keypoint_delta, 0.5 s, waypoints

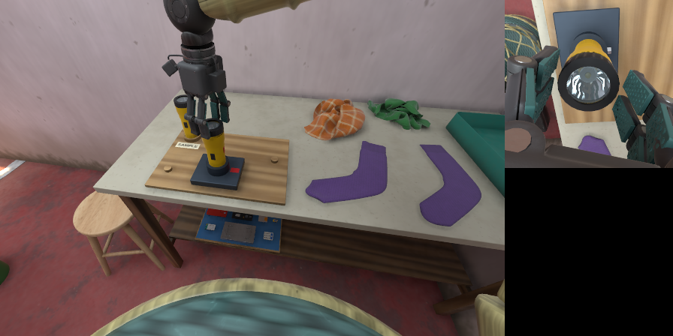R -104 287 437, 0 100 0, 50 0 87, 68. Camera 486, 0 72 70, 100 0 0

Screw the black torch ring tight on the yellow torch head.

R501501500593501503405501495
